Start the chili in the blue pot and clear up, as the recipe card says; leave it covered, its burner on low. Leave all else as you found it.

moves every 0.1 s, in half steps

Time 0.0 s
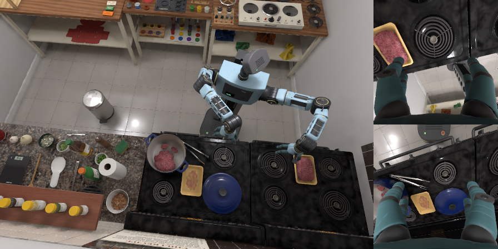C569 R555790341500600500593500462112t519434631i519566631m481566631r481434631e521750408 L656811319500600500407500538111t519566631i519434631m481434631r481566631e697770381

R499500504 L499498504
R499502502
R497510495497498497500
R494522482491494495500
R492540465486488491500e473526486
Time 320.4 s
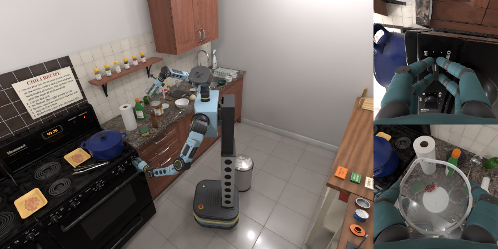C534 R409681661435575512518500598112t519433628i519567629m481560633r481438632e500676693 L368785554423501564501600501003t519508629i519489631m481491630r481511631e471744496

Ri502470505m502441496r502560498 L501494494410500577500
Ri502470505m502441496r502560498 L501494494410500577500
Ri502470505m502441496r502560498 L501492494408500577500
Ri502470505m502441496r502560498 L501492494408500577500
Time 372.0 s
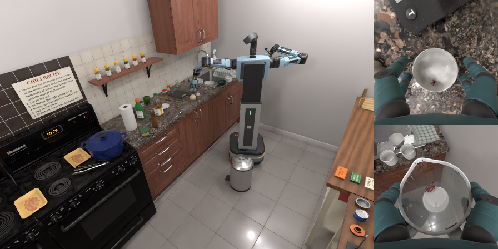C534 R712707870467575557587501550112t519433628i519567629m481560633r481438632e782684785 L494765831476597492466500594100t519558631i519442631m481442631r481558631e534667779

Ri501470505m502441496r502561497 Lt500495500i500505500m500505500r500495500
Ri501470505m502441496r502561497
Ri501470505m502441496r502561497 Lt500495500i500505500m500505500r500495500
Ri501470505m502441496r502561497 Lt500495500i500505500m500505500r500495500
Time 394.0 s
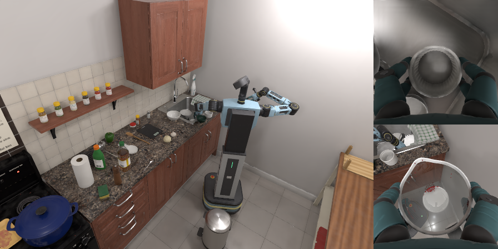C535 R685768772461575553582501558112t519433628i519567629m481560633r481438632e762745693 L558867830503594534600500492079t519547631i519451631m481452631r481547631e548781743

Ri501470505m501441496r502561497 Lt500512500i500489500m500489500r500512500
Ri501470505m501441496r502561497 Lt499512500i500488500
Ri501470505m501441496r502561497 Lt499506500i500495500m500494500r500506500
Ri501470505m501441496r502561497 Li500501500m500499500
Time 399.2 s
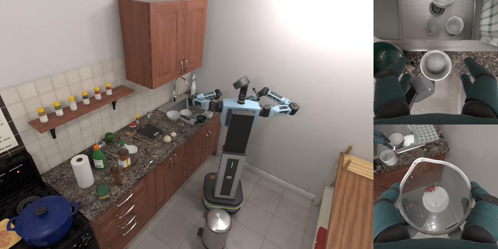C535 R685768772461575553582501558112t519433628i519567629m481560633r481438632e762745693 L582806784472594519557500582104t519560631i519440631m481440631r481560631e530761739

Ri501470505m501441496r502561497 L500558498
Ri501470505m501441496r502561497 L500578498
Ri501470505m501441496r502561497 L498580498
Ri501470505m501441496r502561497 L498568498
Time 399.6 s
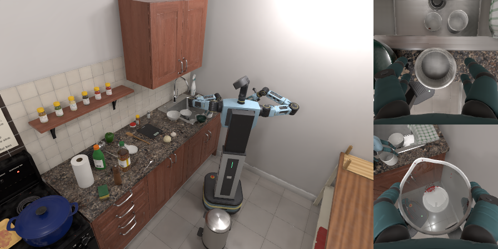C535 R685768772461575553582501558112t519433628i519567629m481560633r481438632e762745693 L582819784471594519557501582104t519560631i519440631m481440631r481560631e530765738

Ri501470505m501441496r502561497 L499546496
Ri501470505m501441496r502561497 L501530496
Ri501470505m501441496r502561497
Ri501470505m501441496r502561497 L500506498
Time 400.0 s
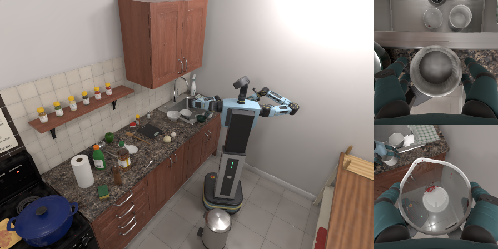C535 R685768772461575553582501558112t519433628i519567629m481560633r481438632e762745693 L582824784472594519557500582104t519560631i519440631m481440631r481560631e531767737

Ri501470505m501441496r502561497
Ri501470505m501441496r502561497 Lt500495500i500503500m500504500r500497500
Ri501470505m501441496r502561497 Lt500494500i500504500m500505500r500496500
Ri501470505m501441496r502561497 Lt500494500i500504500m500505500r500496500
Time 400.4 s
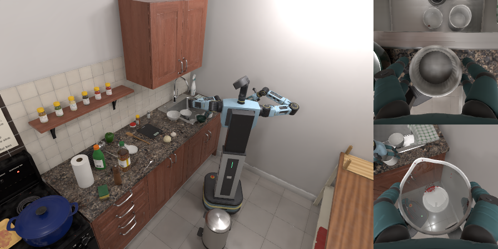C535 R685768772461575553582501558112t519433628i519567629m481560633r481438632e762745693 L582824784472594519557500582096t519555631i519443631m481444631r481557631e531767737

Ri501470505m501441496r502561497 Lt500494500i500504500m500505500r500496500
Ri501470505m501441496r502561497 Lt500494500i500504500m500505500r500496500
Ri501470505m501441496r502561497 Lt500494500i500504500m500505500r500496500
Ri501470505m501441496r502561497 Lt500494500i500504500m500505500r500496500
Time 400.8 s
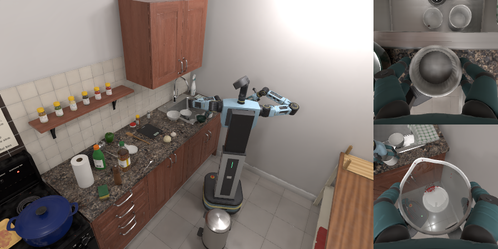C535 R685768772461575553582501558112t519433628i519567629m481560633r481438632e762745693 L582824784472594519557500582085t519548631i519447631m481449631r481553631e531767737

Ri501470505m501441496r502561497 Lt500494500i500504500m500505500r500496500
Ri501470505m501441496r502561497 Lt500499500i500504500m500505500r500496500
Ri501470505m501441496r502561497 Li500504500m500505500r500496500
Ri501470505m501441496r502561497 Li500504500m500501500r500496500
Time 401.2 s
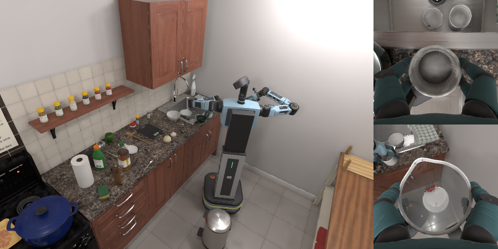C535 R685768772461575553582501558112t519433628i519567629m481560633r481438632e762745693 L582824784472594519557500582080t519547631i519451631m481453631r481549631e531767737

Ri501470505m501441496r502561497 Li500504500r500496500
Ri501470505m501441496r502561497 Li500499500m500499500r500496500
Ri501470505m501441496r502561497 Li500499500r500496500
Ri501470505m501441496r502561497 Lt500490500i500514500m500515500r500487500
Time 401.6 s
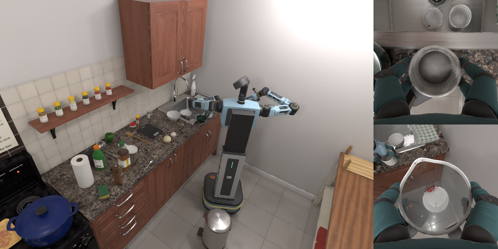C535 R685768772461575553582501558112t519433628i519567629m481560633r481438632e762745693 L582824784472594519557500582080t519547631i519451631m481452631r481546631e531767737

Ri501470505m501441496r502561497 Lt500478499i500533497m500533497r500470497
Ri501470505m501441496r502561497 Lt500469495i500548490m500548489r500455489
Ri501470505m501441496r502561497 Lt500469495r500455489
Ri501470505m501441496r502561497 Lr500455488
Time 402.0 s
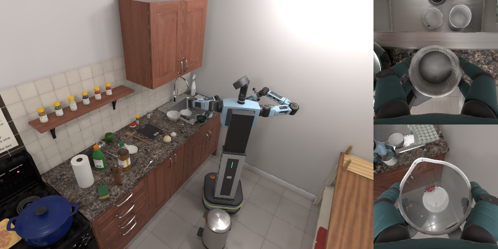C535 R685768772461575553582501558112t519433628i519567629m481560633r481438632e762745693 L582824784472594519557500582073t519544631i519454631m481455631r481544631e531767737

Ri501470505m501441496r502561497
Ri501470505m501441496r502561497
Ri501470505m501441496r502561497
Ri501470505m501441496r502561497
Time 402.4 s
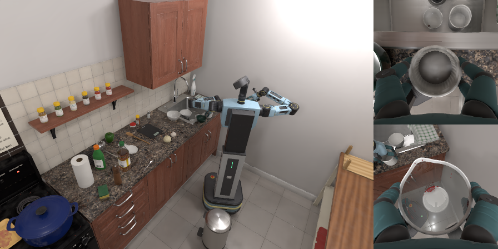C535 R685768772461575553582501558112t519433628i519567629m481560633r481438632e762745693 L582824784472594519557500582073t519544631i519454631m481455631r481544631e531767737

Ri501470505m501441496r502561497
Ri501470505m501441496r502561497 L500490498
Ri501470505m501441496r502561497 L498480498
Ri501470505m501441496r502561497 L498456498
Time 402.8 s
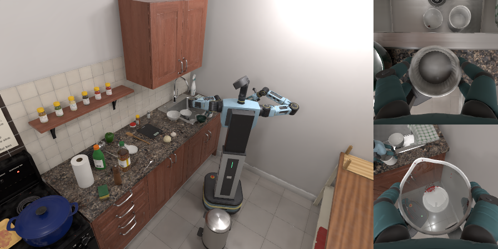C535 R685768772461575553582501558112t519433628i519567629m481560633r481438632e762745693 L582822784472594519557500582073t519544631i519454631m481455631r481544631e531767737

Ri501470505m501441496r502561497 L496436497502502498500
Ri501470505m501441496r502561497 L469432502502516498500
Ri501470505m501441496r502561497 L433444507500532500500
Ri501470505m501441496r502561497 L394466512500548500500
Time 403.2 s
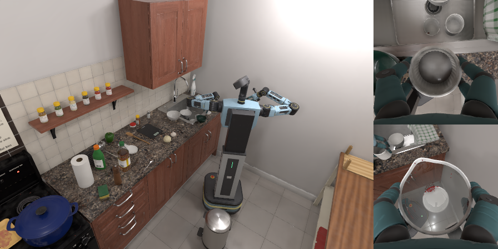C535 R685768772461575553582501558112t519433628i519567629m481560633r481438632e762745693 L576812785475594523566500575073t519544631i519454631m481455631r481544631e526762734

Ri501470505m501441496r502561497 L367484510500558500500
Ri501470505m501441496r502561497 L354496506500564500500
Ri501470505m501441496r502561497 L351502501500566500500
Ri501470505m501441496r502561497 L353508493500566502500
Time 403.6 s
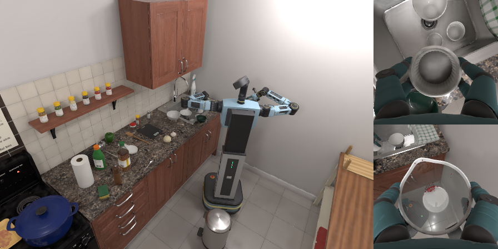C535 R684768772461575553582501558112t519433628i519567629m481560633r481438632e762745693 L552812787486594530589499546073t519544631i519454631m481455631r481544631e513754714

Ri501470505m501441496r502561497 L355516490502564502500
Ri501470505m501441496r502561497 L368532486502556502500
Ri501470505m501441496r502561497 L387548486502546500500
Ri501470505m501441496r502561497 L421570488502532500500
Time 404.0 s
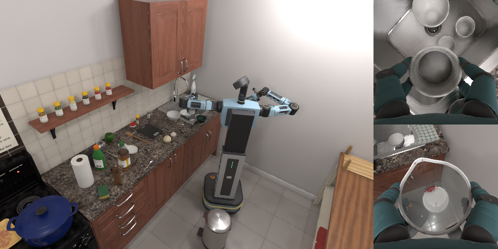C535 R684768772461575553582501558112t519433628i519567629m481560633r481438632e762745694 L530818785496594533599499515073t519544631i519454631m481455631r481544631e508746698

Ri501470505m501441496r502561497 L453588493502520500500
Ri501470505m501441496r502561497 L481606494
Ri501470505m501441496r502561497 L497614495500504502500
Ri501470505m501441496r502561497 L503618496
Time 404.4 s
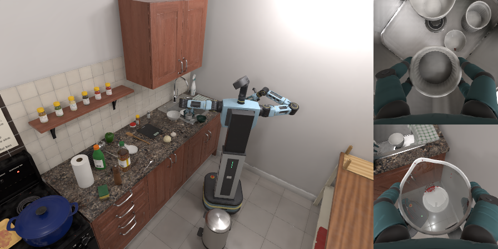C535 R684768772461575553582501558112t519433628i519567629m481560633r481438632e762745694 L525836785498594534600499509073t519544631i519454631m481455631r481544631e509748700

Ri501470505m501441496r502561497 L505618497
Ri501470505m501441496r502561497 L505618497
Ri501470505m501441496r502561497 L505616495
Ri501470505m501441496r502561497 L507600495
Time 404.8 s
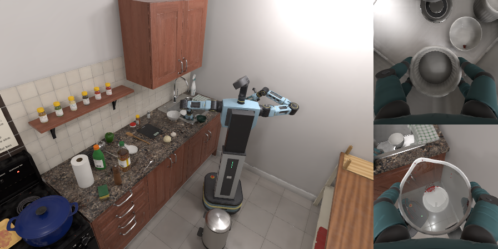C535 R684768772462575553582501558112t519433628i519567629m481560633r481438632e762745694 L525857785497594534600500509073t519544631i519454631m481455631r481544631e511756707

Ri501470505m501441496r502561497 L507580495e517536538
Ri501470505m501441496r502561497 L507552497e513526527
Ri501470505m501441496r502561497 L506532499t499474497i501539493m501540492r501461492
Ri501470505m501441496r502561497 Lt500489499i500517499m500517499r500483499
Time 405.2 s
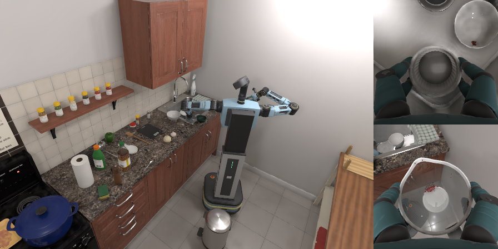C535 R684768772461575553582501558112t519433628i519567629m481560633r481438632e762745694 L525866785497594534600500509074t519544631i519454631m481455631r481544631e513762711

Ri501470505m501441496r502561497 L504504499t500501500i500499500m500499500r500501500
Ri501470505m501441496r502561497 L502500498t500503500i500497500m500497500r500503500
Ri501470505m501441496r502561497 Lt500504500i500496500m500496500r500505500
Ri501470505m501441496r502561497 Lt500511500i500490500m500490500r500511500
